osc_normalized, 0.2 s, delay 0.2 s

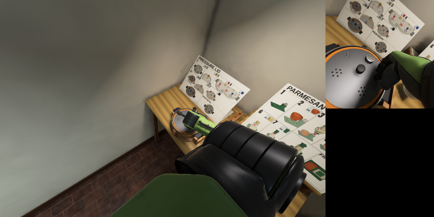R 283 -433 82, 0 1 -100, 4 -100 -1, 27, tips 14 24 125, 24 67 126, 5 66 125, -10 43 55. Base. Head -37 54. Camera 108 -45 784, 46 -35 -81, -61 -80 0

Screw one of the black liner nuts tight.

[0.000, 0.002, 0.002, -0.011, -0.001, 0.573, 0.32, 0.006, 0.006, 0.002, 0.000, 0.000, 0.000, 0.006, -0.001, 0.000, 0.000, -0.006, 0.022, 0.000, 0.000, 0.000, 0.000, 0.000]
